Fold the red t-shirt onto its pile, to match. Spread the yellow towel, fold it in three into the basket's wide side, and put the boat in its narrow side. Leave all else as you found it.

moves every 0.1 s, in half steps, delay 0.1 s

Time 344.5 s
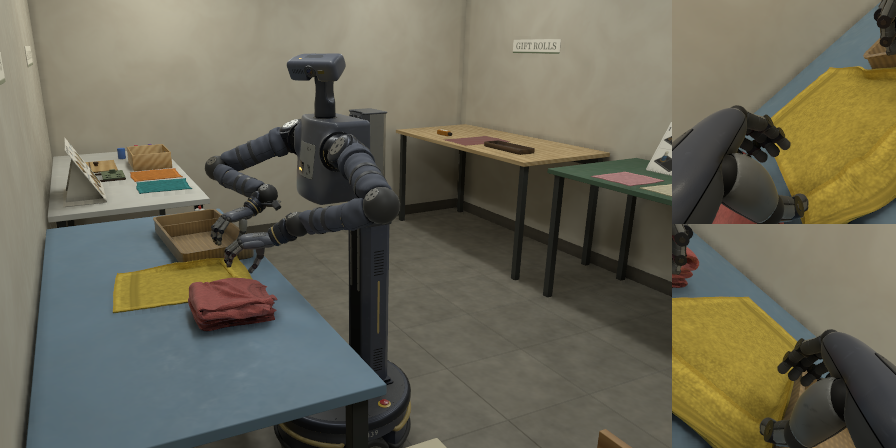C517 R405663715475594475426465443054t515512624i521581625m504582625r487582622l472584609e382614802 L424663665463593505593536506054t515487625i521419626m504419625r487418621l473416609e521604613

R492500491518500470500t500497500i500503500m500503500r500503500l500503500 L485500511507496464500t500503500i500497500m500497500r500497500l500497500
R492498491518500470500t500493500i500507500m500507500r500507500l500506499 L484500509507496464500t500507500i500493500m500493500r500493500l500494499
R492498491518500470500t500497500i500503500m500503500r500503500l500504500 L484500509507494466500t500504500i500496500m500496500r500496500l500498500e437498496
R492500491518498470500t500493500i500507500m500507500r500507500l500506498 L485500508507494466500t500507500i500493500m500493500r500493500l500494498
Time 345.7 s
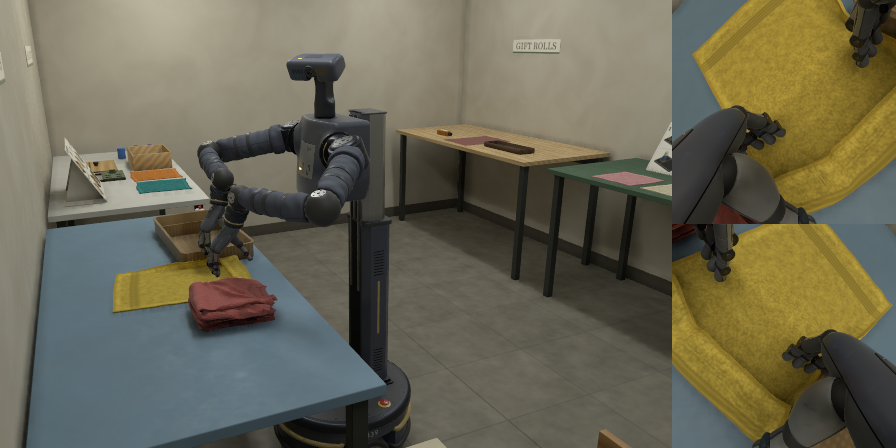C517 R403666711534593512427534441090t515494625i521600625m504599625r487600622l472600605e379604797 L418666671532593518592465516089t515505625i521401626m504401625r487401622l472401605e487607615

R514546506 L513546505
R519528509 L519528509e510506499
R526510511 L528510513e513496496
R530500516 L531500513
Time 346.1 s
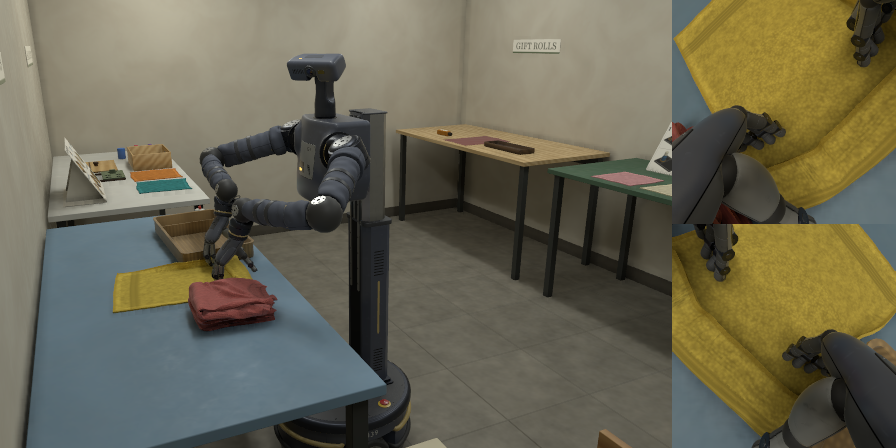C517 R407674713534593512427534441090t515494625i521600625m504599625r487600622l472599605e380609797 L421674673532593518592465516089t515505625i521401626m504401625r487401622l472401605e490609615

R533498516 L532498514
R532496514 L530496516
R532494514 L532494514
R529492514e499496499 L532492514
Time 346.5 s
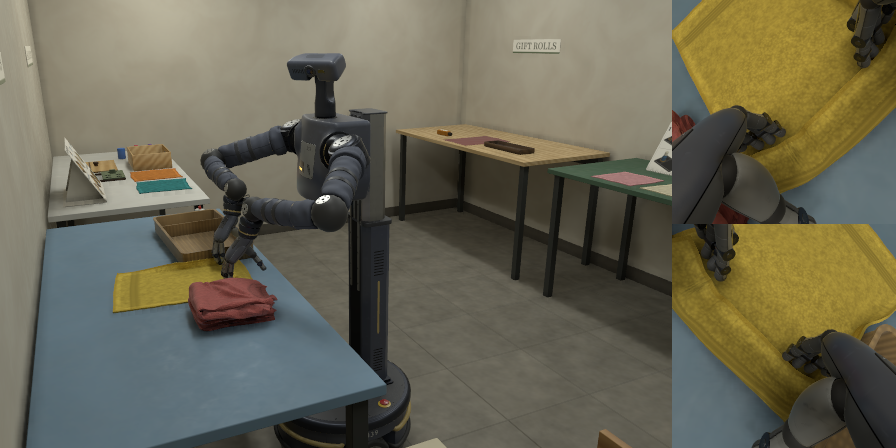C517 R414673716534593512427534441090t515494625i521600625m504599625r487600622l472599605e381610798 L428674676531593518592466516089t515505625i521401626m504401625r487401622l472401605e493609614

R531492513t500502500i500498500m500498500r500498500l500499500 L530490516t500498500i500502500m500501500r500502500l500501501
R531490513t501507501i500496501r500494500l500496502 L529490514t500493501i500503501m500502500r500505500l500504502
R532488514t500502500i500497500m500497500r500497500l500498501 L529488514t500499500i500502500m500503500r500503500l500502501
R531486513t500506501i500497501r500495500l499498501 L529486514t500495501i500503500r500504500l500503501
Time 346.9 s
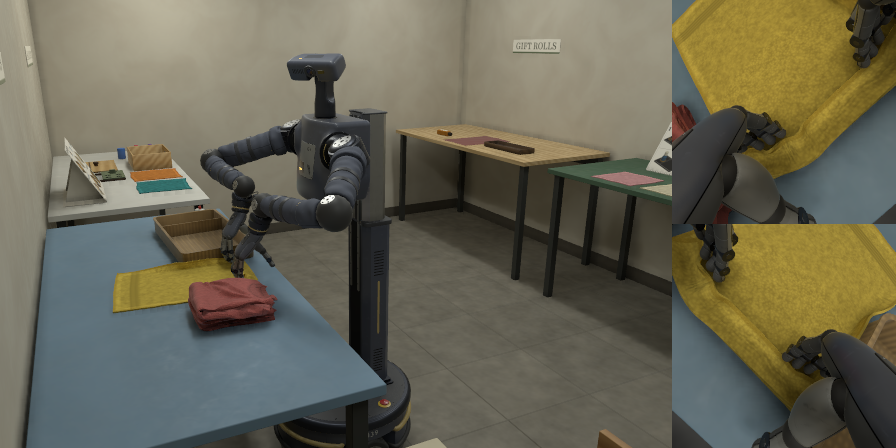C517 R420671719534593512426534441084t515498625i521597626m504598625r487596622l473595607e381610798 L435671679531593518592466516084t515502625i521403626m504402625r487404622l472404606e496608613

R529488511t500516501i500491501m500495500 L529486514t501484501i500508501m500505500r500503500l500502501
R526490511t500502499i500497499 L525490513t500499499i500502499
R525490510i500500499m500495500r500496500l500497501 L522492512i500502499m500505500r500504500l500503501
R524492508t500495499i500501499m500496500 L522492512t500506498m500504500l500503501
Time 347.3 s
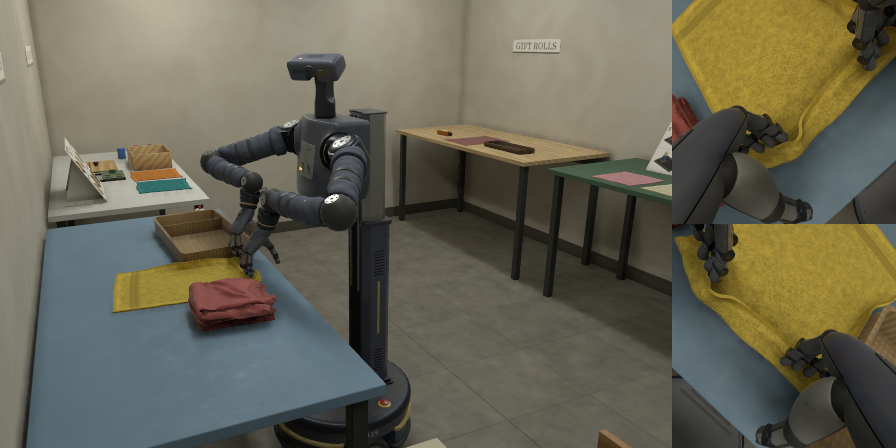C517 R427669721534593512426534441070t515506625i521590626m504593625r487593622l472594608e381611796 L441669682531593518593466516071t515494626i521408626m504407625r487407622l472406607e498608613

R521492508t500502500i500499500m500499500 L522492512t500499499i500503500
R514494506t501516500i500491500m500496500 L514496506t500492501i500505501m500502500r500505500l500504501
Rt500502500i500499500m500499500 L504498502t501481500i500511501m500506500r500506500l500505501
Rt501513499i500493500m500495499 Lt500499500i500501500m501500500r500499500l500501500
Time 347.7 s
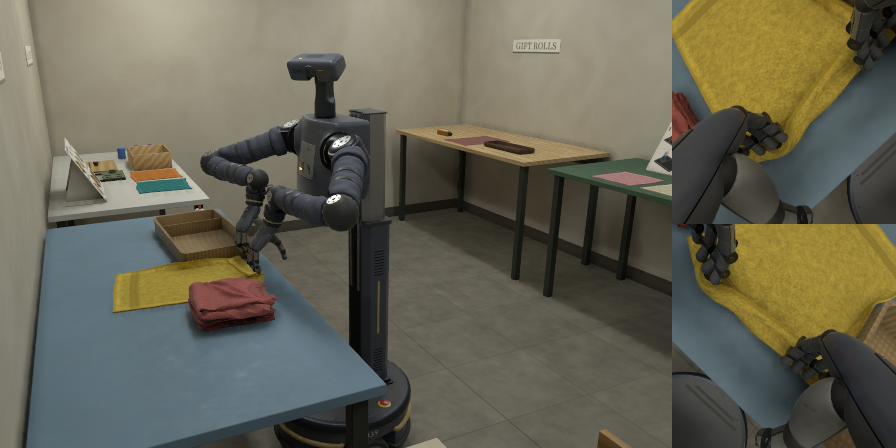C517 R430667723534593512427534441063t515510625i521587626m504589625r487590622l472591608e381611795 L444668684531593518592466516068t515494625i521411626m504411625r487412622l472410609e499608613

Rt500493500i500502500m500501500 Lt500505499m500499500r500497500l500499500
Li500495499
Rt499491500
Ll500499500
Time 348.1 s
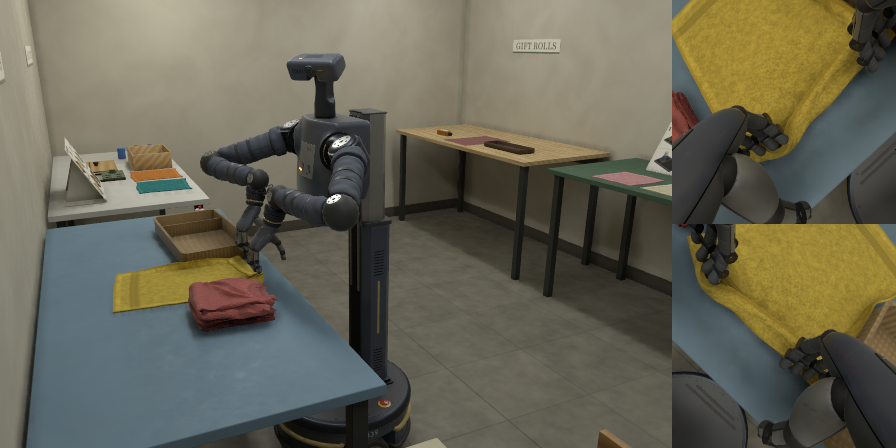C517 R430667723534593512427534441067t515507625i521588626m504589625r487590622l472591608e381611795 L444667684532593518592465516069t515495624i521412625m504411625r487410622l472410609e499608613

Ri500501500
Ll500498500
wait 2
R471500486t500504500i500496500m500495500r500495500l500494501e496484504 L472498490t500494500i500506500m500505500r500505500l500504500
R442500472501500499500t500508500i500492500m500491500r500491500l500492501 L441498480t500490500i500510500m500509500r500509500l500508500
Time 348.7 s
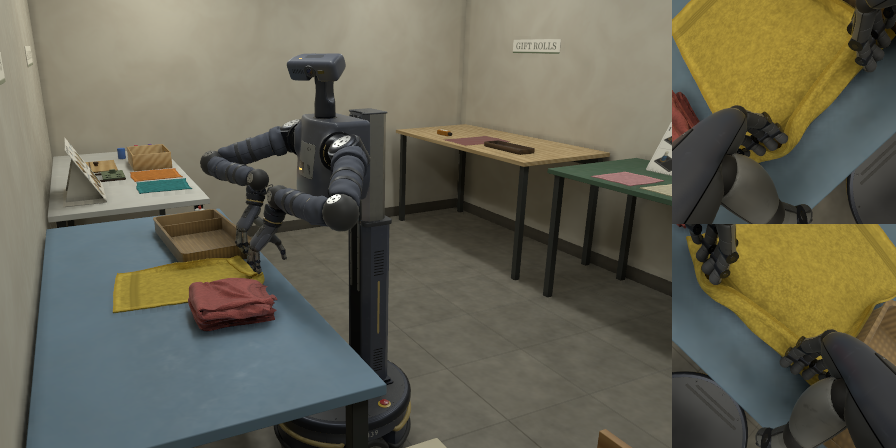C517 R428667722534593512427534441069t515505625i521589626m504589625r487589622l472590609e381610795 L442667683531593518592466516068t515495624i521412625m504412625r487411622l473411609e498608613

R429498467t500511500i500489500m500488500r500488500 L429498475t500495500i500502500m500501500r500507500l500504500
R431500468t500502500i500499500m500499500r500495500l500497500 L432500475t501483499i500508500m500504500r500506500l500504499e467494503
R450510478t501515498i500493499m500496499r500496500l500496500 L450508481t500496500i500505500m500505500r500505500l500500499e476496503
R469520487t500502500i500497500m500497500 L469518487t500496500i500505500m500505500l500504500
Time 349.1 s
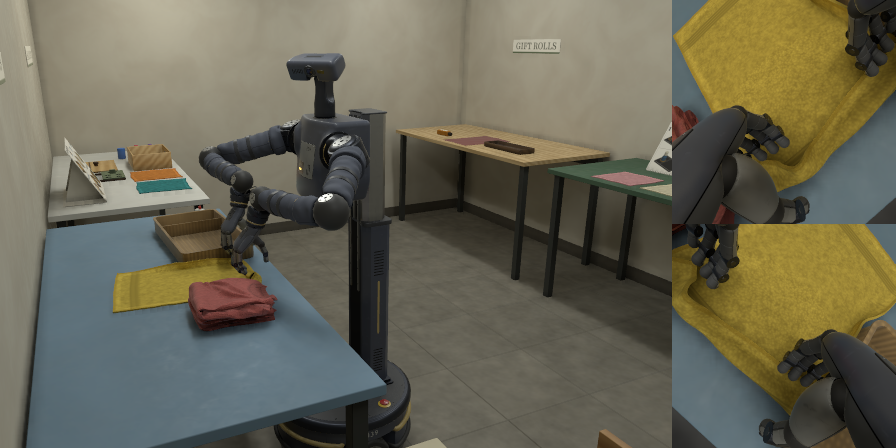C517 R415668715535593513427535441053t515513625i521581626m504581625r487579622l472583609e380607797 L429667678532593518592465516050t515483624i521420625m504416625r487419622l473417609e491607614

R478524490t500503500m500496500r500498500 L478524490i500502500m500505500
R479524492t500511498i500493499m500495499 L481524491t500488498i500506499m500502499
R489522494t500499500i500499500m500499500 L490522495t500501500i500501500m500502500
R500518500i500501500 L500518500i500499500
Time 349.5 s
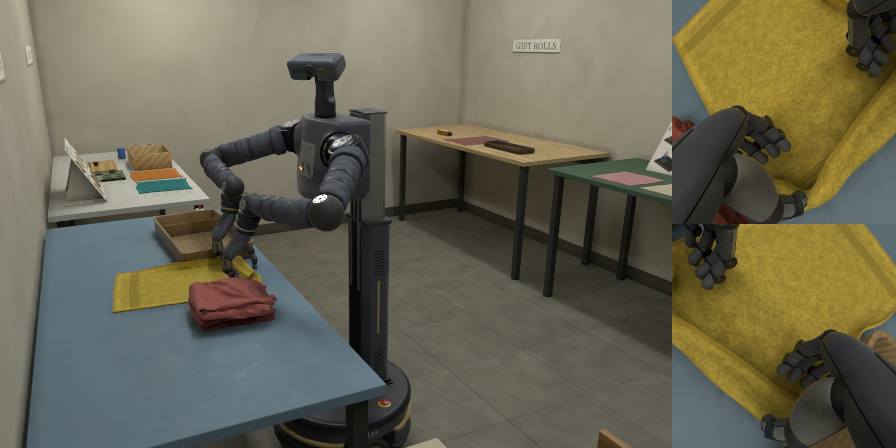C517 R410673713535593512427535441037t515523624i521574625m504576625r487578622l472580609e381609797 L424672676532593518592465516039t515478623i521426625m504422625r487422622l473420609e489609615

R508516503m500502501 L506516503t500507501
R511514506 L510514505
R519508509 L519508509
R529502514 L531502513
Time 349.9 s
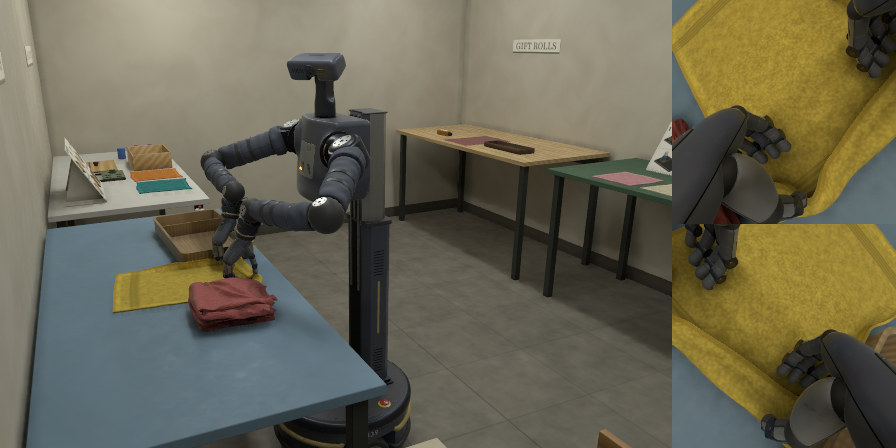C517 R412676714535593512427535441045t515517624i521577625m504577625r487578622l472580609e381611797 L426676677532593518592465516045t515483624i521423625m504423625r487422622l473421609e491611615

R536500516e501504499 L536500516
R537500517e502504496 L537500517
R536498516e501506499 L537500517
R536500516e503510497 L536500516500502500500
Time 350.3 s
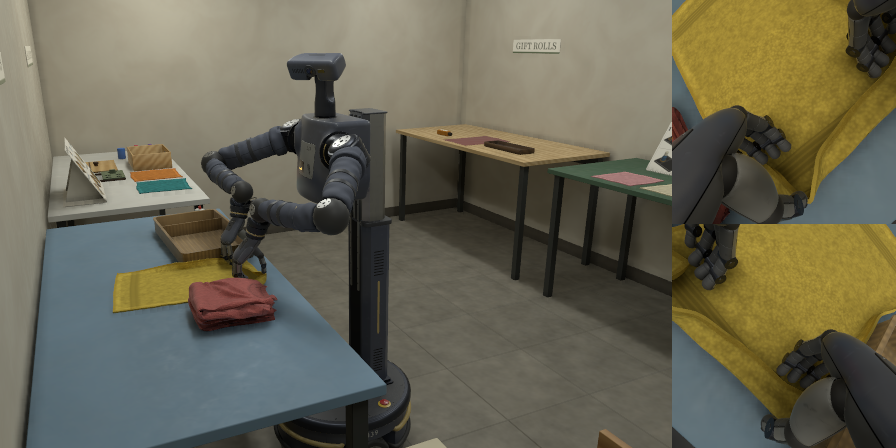C517 R419676718534593512427535441045t515517624i521577625m504577625r487578622l472580609e382612797 L433676680531593518593466516045t515483624i521423625m504423625r487422622l473421609e494611615

R532500514e503508497 L532500514
R529500514 L531500513500500500500
R528498513 L528500513
R531500513 L529500514
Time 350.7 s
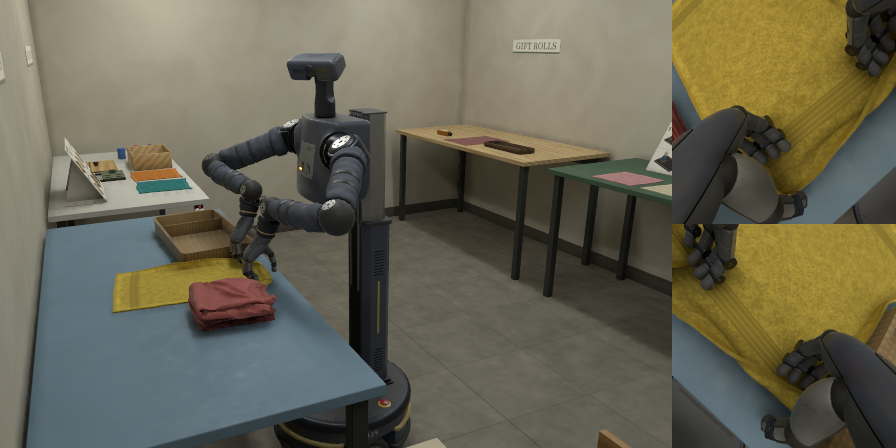C517 R426676721534593512427535441045t515517624i521577625m504577625r487578622l472580609e382614796 L441676683531593518593466516045t515483624i521423625m504423625r487422622l473421609e498612614

R531500513 L528498513
R528498513 L528498513
R528498513 L528500513
R528500513 L528500513
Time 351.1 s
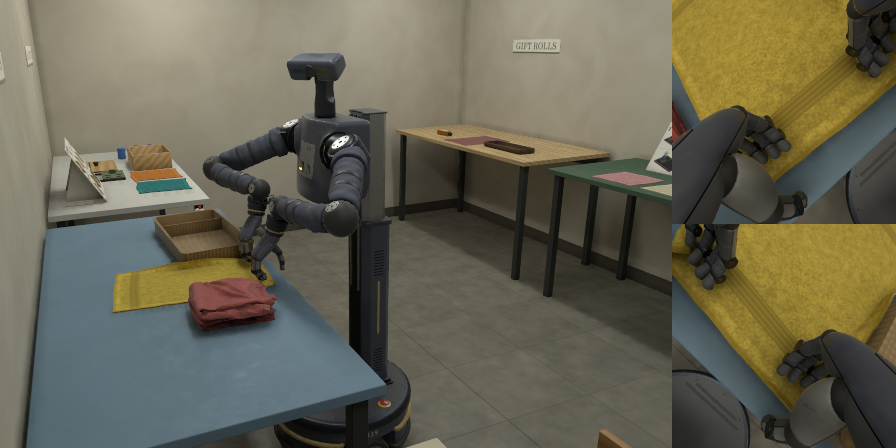C517 R433676724534593512427535441045t515517624i521577625m504577625r487578622l472580609e383617795 L447676686531593518593466516045t515483624i521423625m504423625r487422622l473421609e500613614

R515500508 L518500508
R506500503
hold
hold
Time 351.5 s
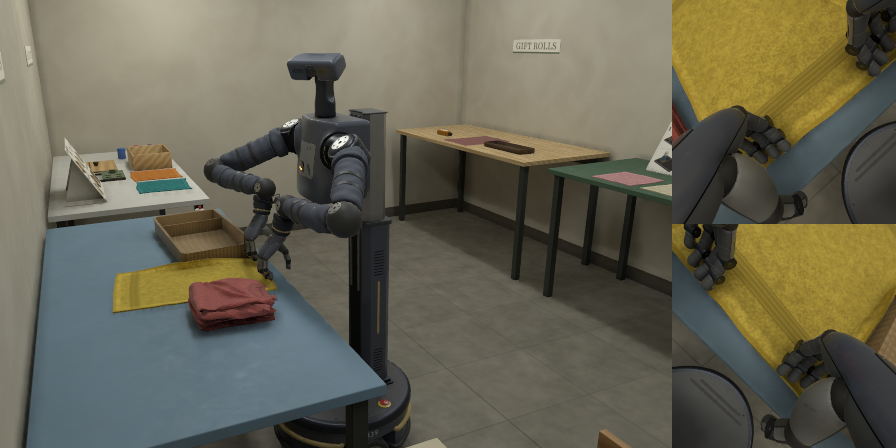C517 R436676725534593512427535441045t515517624i521577625m504577625r487578622l472580609e384618795 L450676688531593518593466516045t515483624i521423625m504423625r487422622l473421609e501613615

R479482492500500503500t500501500r500497500l500497500e492478500 L481482491499502501500t500497500i500502500m500503500r500503500l500503500e485484495
R457464485t500507499i500497499m500498499l500496500e484460503 L458464481497502503500t500492499i500503500m500502499
R436462480498500504500t500503500i500497500m500497500r500497500l500498500e485456513 L437464476497502503500t500497500m500503500r500503500l500502500
R423468478497500506500t500509499i500495500m500497500r500498500l500498500e488458522 L425470471497504506500t500493499i500503500m500502500r500502500l500502500
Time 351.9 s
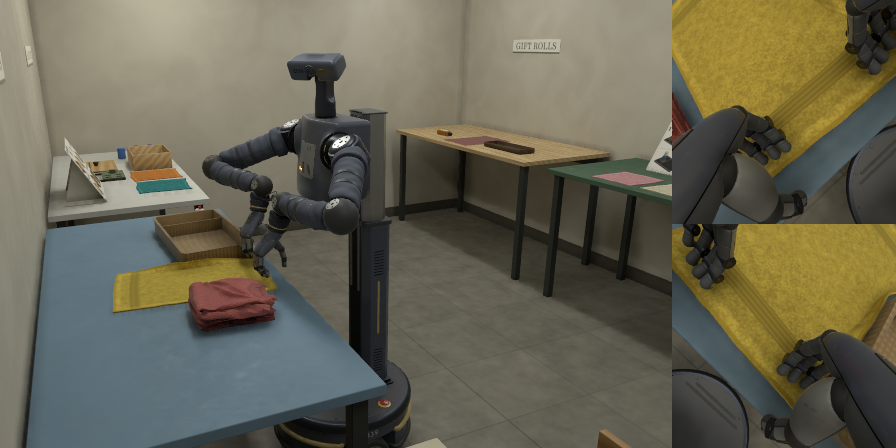C517 R429671723533594512426533441041t515520624i521575625m504576625r487575622l472577609e381611796 L444671685530594516593467515039t515479624i521425625m504425625r487425622l473423609e497609614

R416468476497502508500t500499500i500498500m500498500 L419472471497504508500t501486497i500508499m500505499
R418468478497502508500t500507499i500497499m500498499r500499500l501498500 L419472471497504508500t500499500i500501500m500501500r500502500
R418470478495500507500t500497501i500499500m500498500r500499500 L419472471497504508500t500495500i500504500m500503500r500501500
R416472476495500507500i500500501 L419476471497504508500t499509502i500497501m500499501
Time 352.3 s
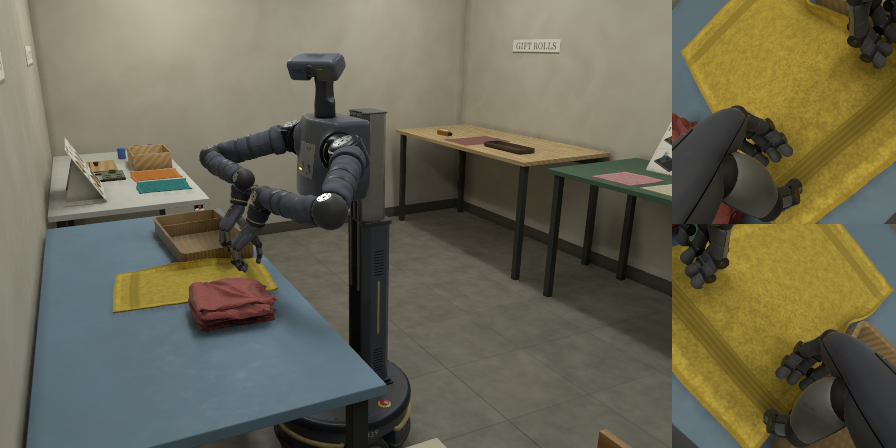C517 R411664718528596510424528441033t515525624i521572625m504573625r487574622l472575609e379604801 L426665678526596513595473513028t516472623i521430625m504428625r487427622l473425609e490607614

R412482474495500510500i500501501e495474510 L415486469498504510500
R409494472495502513500 L412494466497504511500
R412500472495502513500 L410498466495502513500
R411500470494502511500 L410500466495502513500e461496511
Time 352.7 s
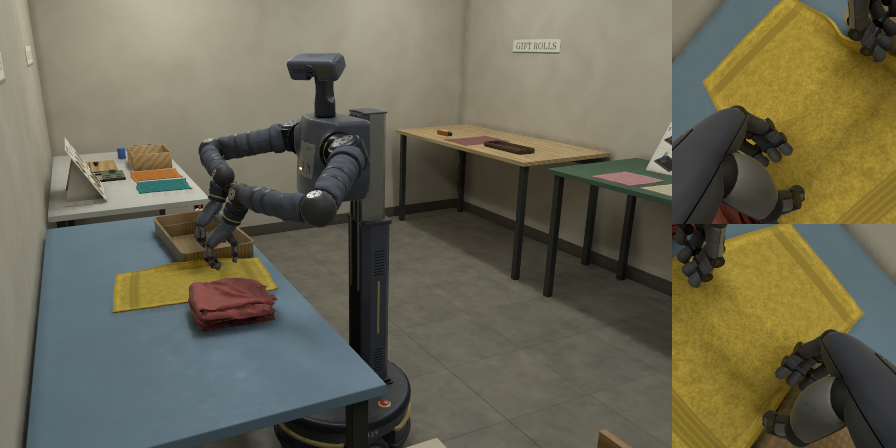C517 R391661712521598506422520441036t515521625i521572626m504572625r487573622l473575609e379600801 L407662671519598510597480511035t515478624i521428626m504428625r487427622l473425609e482606616

R409500472494502511500 L411500467495504513500
R411500473495502513500 L411500467495504513500
R411500473495502513500e498494483 L411500467498502513500
R411500470494502511500e498494480 L411500465498502513500
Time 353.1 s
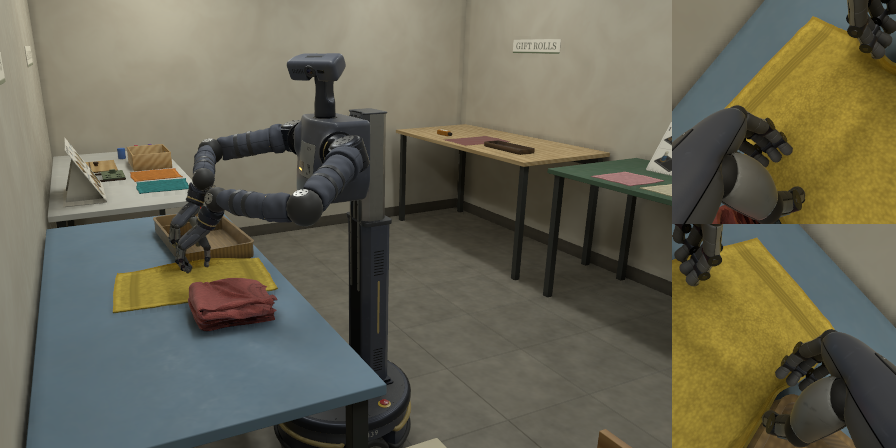C517 R371661705513599503420512441036t515521625i521572626m504572625r487573622l473575609e379600799 L386662664511599507599488509036t515479624i521428626m504428625r487427622l473425609e473606620

R411498470494502511500e500500479 L410500466495504513500
R409500472495502513500e500500473 L411500467495504513500
R411500473495502513500 L411500467496502514500
R412504472494502511500 L411502467495502513500
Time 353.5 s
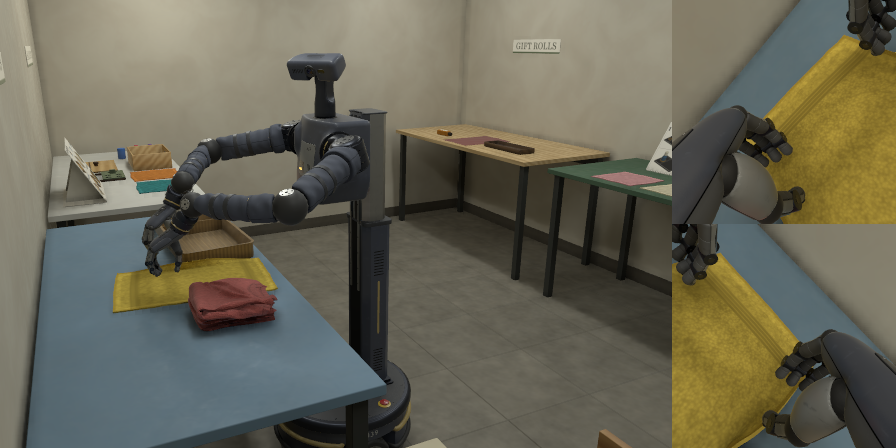C517 R351661699504600499419503442036t515521625i521572626m504572625r487573622l473575609e378600793 L366662656503600504600497506036t515479624i521428626m504428625r487427622l473425609e462607626

R421520469495502507500 L419516468497502508500
R428538471 L426532470
R432546470 L429542470
R436542471 L433540471
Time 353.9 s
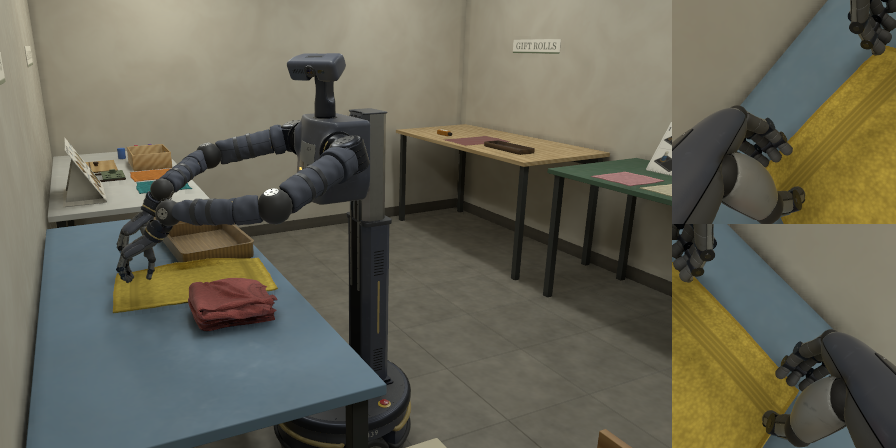C517 R333667692501600497418499443036t515521625i521572626m504572625r487573622l473575609e380604781 L348667649498600503600502505036t515479624i521428626m504428625r487427622l473425609e450610637

R463528483 L460524482
R489510494 L487508495
hold
hold
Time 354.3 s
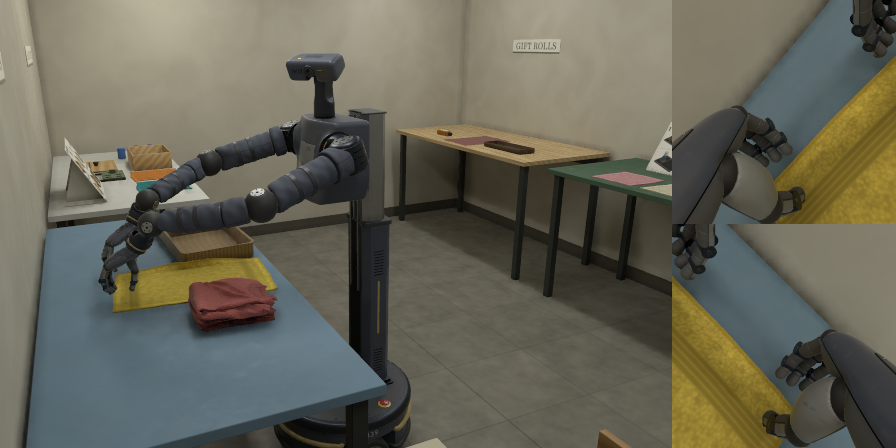C517 R326671689501600497418499443036t515521625i521572626m504572625r487573622l473575609e382607775 L341671646498600503600502505036t515479624i521428626m504428625r487427622l473425609e445611643

hold
L500502500
hold
R500500500
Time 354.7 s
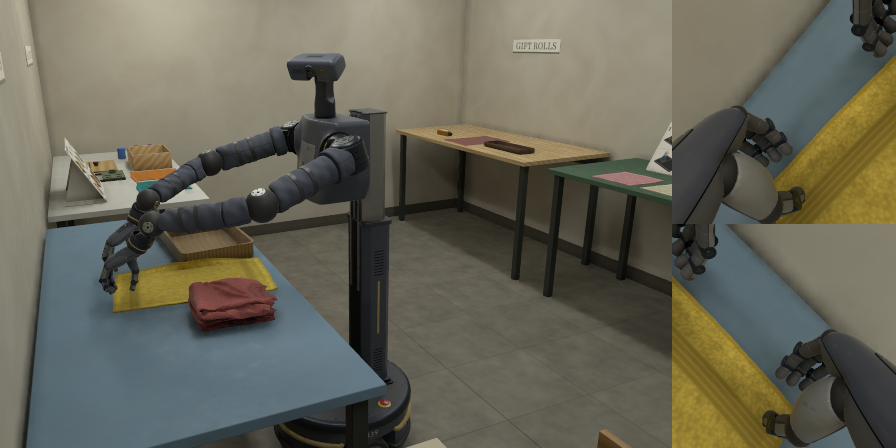C517 R326671689500600496418498443036t515521625i521572626m504572625r487573622l473575609e382607775 L341671646498600503600502505036t515479624i521428626m504428625r487427622l473425609e445611643

hold
hold
hold
R497512497 L496512498
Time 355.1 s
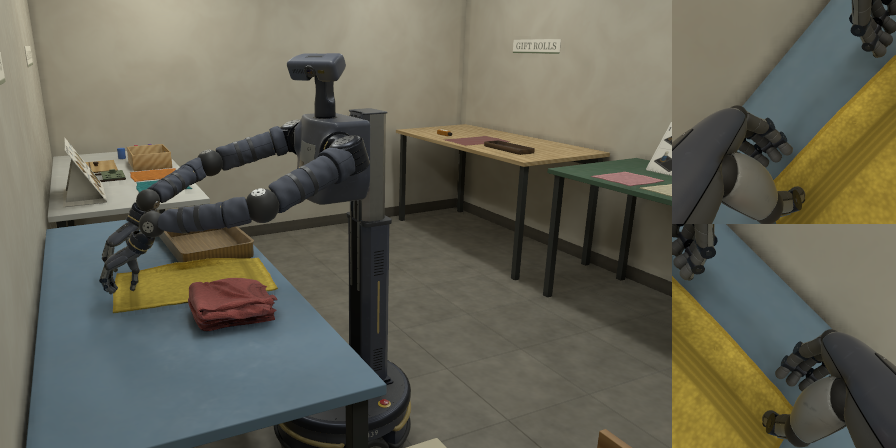C517 R326672689500600496418498443036t515521625i521572626m504572625r487573622l473575609e382607775 L341671646498600503600502505036t515479624i521428626m504428625r487427622l473425609e445611643

R495522494 L492524497
R493528493e508508476 L487530498
R492526494 L487530498
R494520497 L493524498
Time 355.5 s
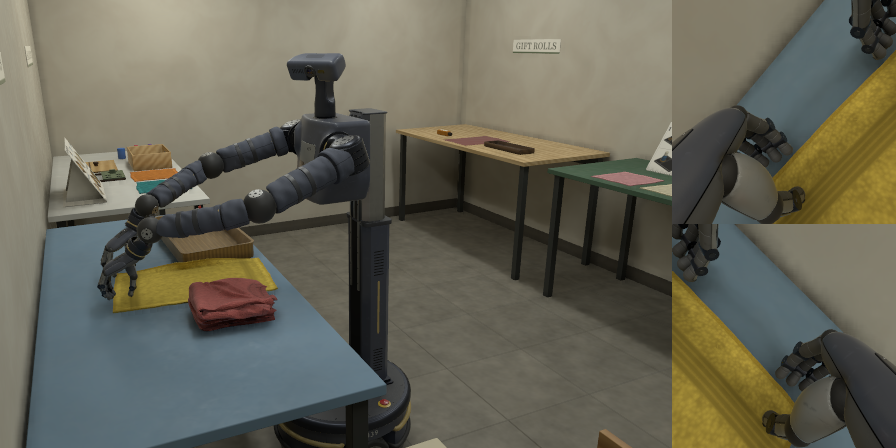C517 R324677688500600496418498443036t515521625i521572626m504572625r487573622l473575609e384609771 L339677645498600503600502505036t515479624i521428626m504428625r487427622l473425609e442613649

R500516500 L499516499500500500500
R500512500 L501512499
R500512500 L500512500
hold
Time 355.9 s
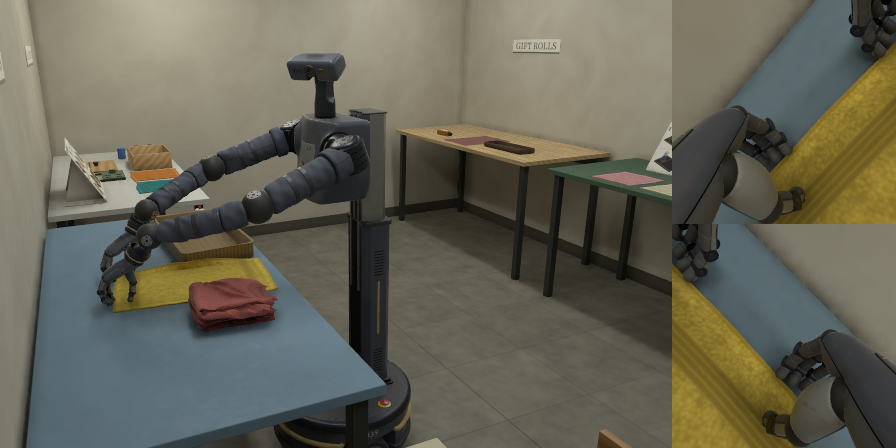C517 R324680688500600496418498443036t515521625i521572626m504572625r487573622l473575609e385610769 L338680645498600503600502505036t515479624i521428626m504428625r487427622l473425609e441614651

hold
R500506500
Rt500506500i500494500m500495500r500495500l500496500 Lt500495500i500506500m500505500r500505500l500504500
hold
Ri500494500m500495500r500495500l500496500 Li500506500m500505500r500505500l500504500
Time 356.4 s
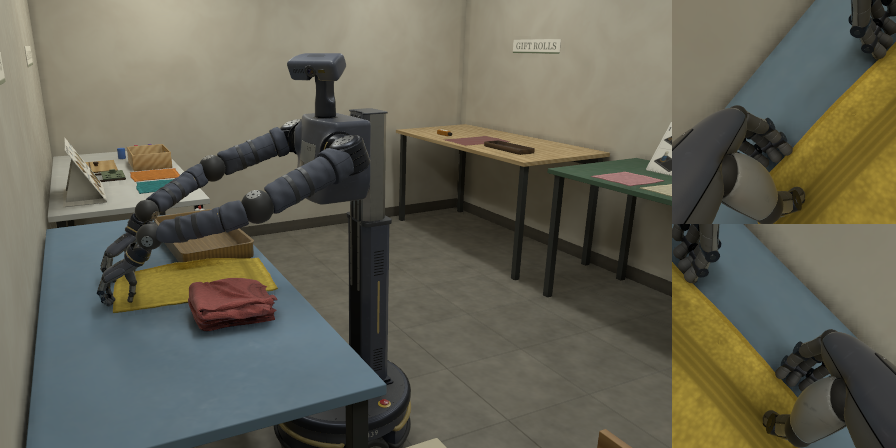C517 R325680688500600496418498443032t515523625i521570626m504570625r487571622l473573609e385610769 L338680645498600503600502505032t514477624i521430626m504430626r487429622l473427609e440614651

Rt500506500i500494500m500495500r500494500l500495500 Lt501495500i500506500m500505500r500505500l500504500
Rt500506500i500494500m500495500r500495500 Li500506500m500505500r500505500l500505500
Ri500494500m500495500r500494500l500495500 Lt500495500i500506500m500506500r500505500l500505500
Rt500506500i500493500m500495500r500494500l500495500 Lt500495500i500507500m500506500r500505500l500505500
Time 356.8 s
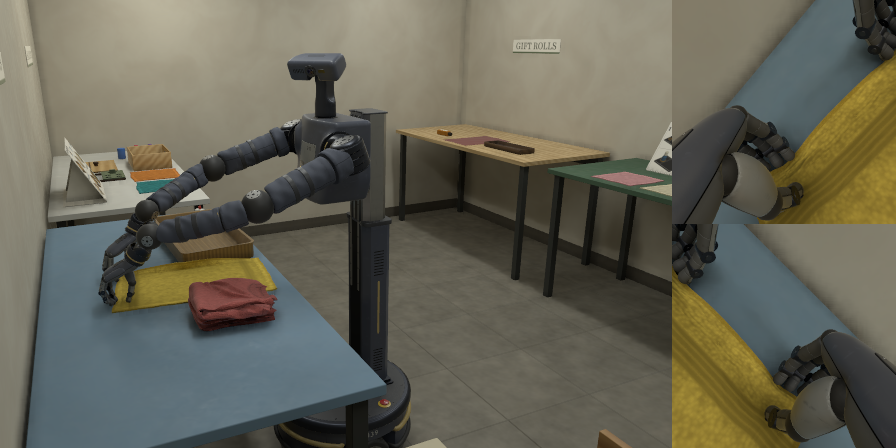C517 R325680688500600496418498443020t515529625i521563626m504564625r487564622l473568609e385610769 L338680645498600503600502505022t515473624i521437626m504436626r487436622l473432610e440614651

Rt500506500i500493500m500495500r500494500l500495500 Lt500495500i500507500m500506500r500505500l500506500
Rt500507499i500493499m500495500r500494500l500495500 Lt500495500i500507500m500506500r500505500l500506500
Rt500508499i500492499m500495500r500494500l500494500 Lt500495500i500508499m500506499r500505500l500506500
Rt500507499i500493499m500495500r500494500l500494500 Lt500495500i500508499m500506499r500505500l500506500
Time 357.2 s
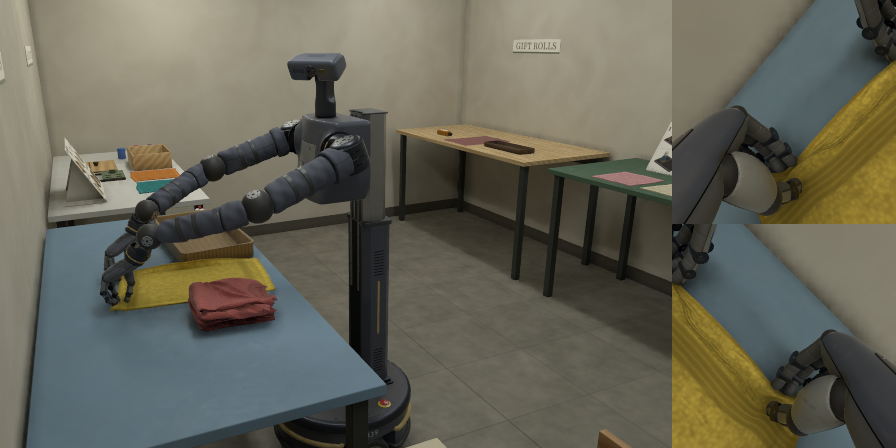C517 R325680687500600496418498443008t515534625i521556626m504558625r487557622l473561609e385611769 L338680645498600503600502505010t515468625i521445626m504442626r487442622l472439610e440614651

Rt500506500i500494500m500495500r500494500l500494500 Lt500494499i500507498m500506499r500505500l500506500
Rt500501499i500493498m500494499r500494500l500494500 Lt500493499i500506498m500506499r500505500l500506500
Rm500494499r500495499l500494500 Lt500497499m500507499r500506500l500506500
Ri499496499m500493499l500494500 Li500501500m500507499r500506500l500506500
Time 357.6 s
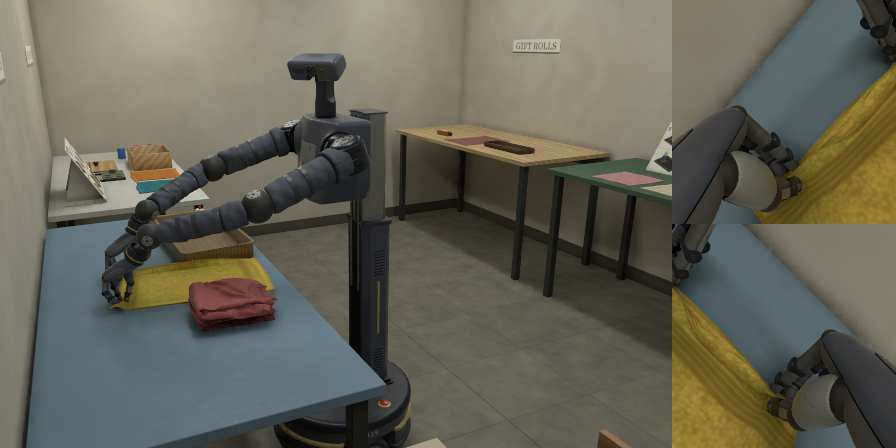C517 R325680687500600496418498443003t515534625i522551626m504553626r487550622l472554610e385610769 L338680645498600503600502505005t515467625i521449626m504446627r487448622l472446610e440614651

Rt500504499 Lt500495499i499502500m500503499
R500506503501500501500t502519494i499491496m500497497r500499500 Lt501480494i499509496m501506496
Rt504533487i498483492m500494495 Lt503466486i498518492m501509494
Rt506543479i497476488m501491494 Lt505458479i497523489m502513493
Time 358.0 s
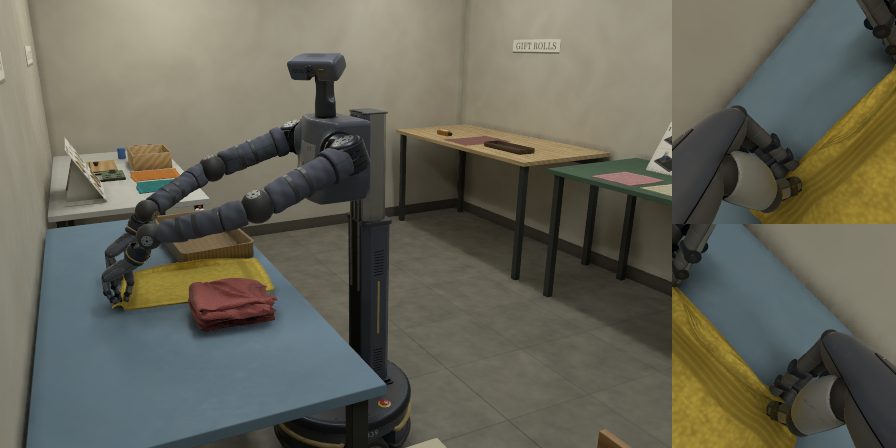C517 R325680687500600496418498443002t515534625i522550625m504551626r487547621l472549610e385610769 L338680645498600503600502505002t516466625i521449626m504448626r487453622l472451610e440614651

Rt505540479i496476488 Lm501511494
hold
Rt506540479m500489494 Lt504461479i497524488
Lm502510495
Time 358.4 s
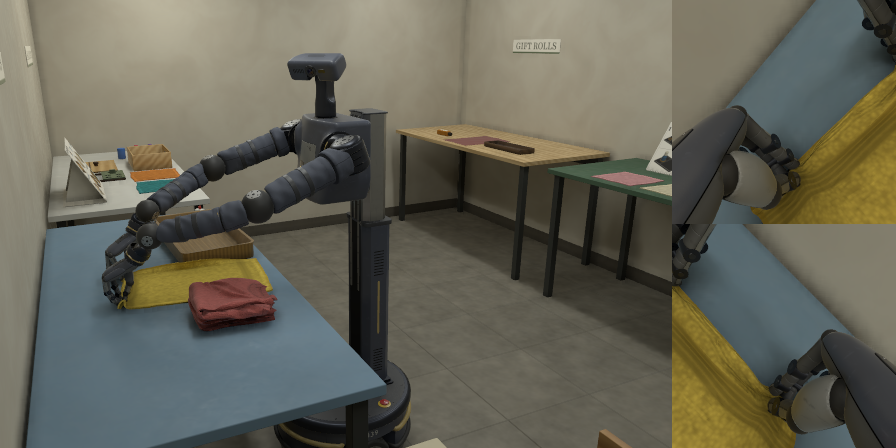C517 R325680687499600496418497443000t515536625i521550625m505551625r487547621l472549610e385610769 L338680645498600503600502505000t516463624i522448626m503451624r487453622l472451610e441614651

Lt505461479
Rt506540479 Li497525488
hold
hold
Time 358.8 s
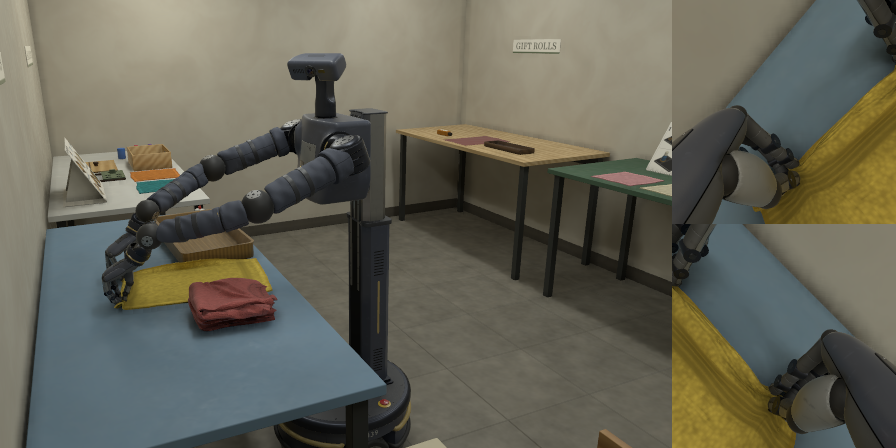C517 R325680687499600496418497443000t515536625i521550626m502549625r487547621l472549610e385610770 L338680645498600503600502505000t516462624i522448626m508451625r487453622l472451610e441614651

R494502497499500501500 L497502494500498503500
R492496494496498504500 L496496490500498506500
R492494491497498506500 L495494488500498506500
R493492490497498506500 L495490488500498508500
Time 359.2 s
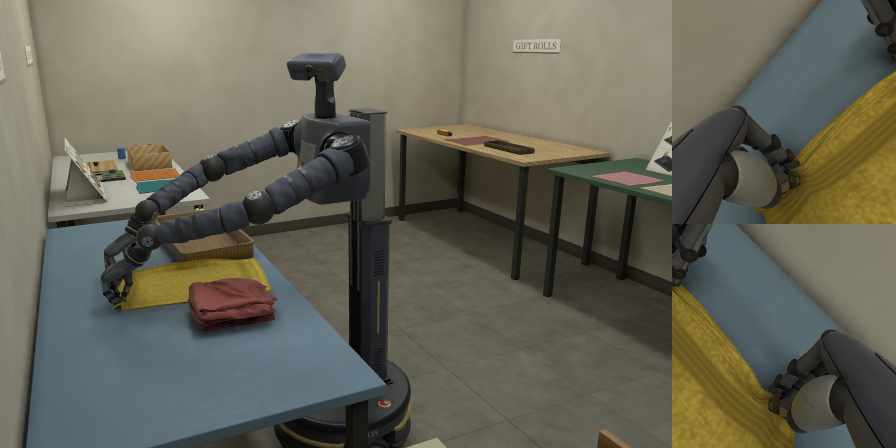C517 R323679686497600494419494442000t515537624i522550626m502549624r487547621l472549610e385610770 L338679644495600503600505506000t516462624i522448626m508451625r487453622l472451610e442614650

R490492483494498508500 L492492483499498511500
R481494476491498511500 L490496474498498513500
R480498472491496511500 L487498474499496514500
R480500472492496512500 L486500475499496514500
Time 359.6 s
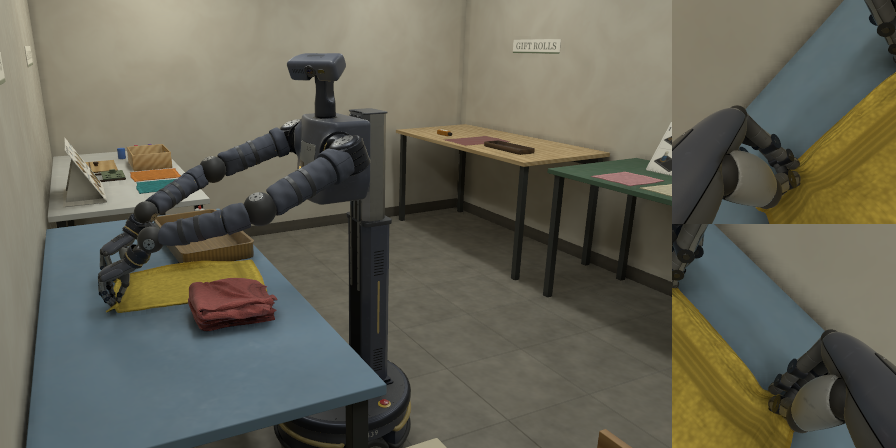C517 R320678681491599489421486441000t515537624i522551626m502549624r487547621l472549610e387611765 L335678639485599502599515508000t516462624i522448626m508451625r487453622l472451610e443615649

R480500472491498514500 L486500472498496515500
R480500472489498512500 L487500474498498515500
R483500475491496511500 L488500475498498513500
R483496475492496510500 L488500478499496511500
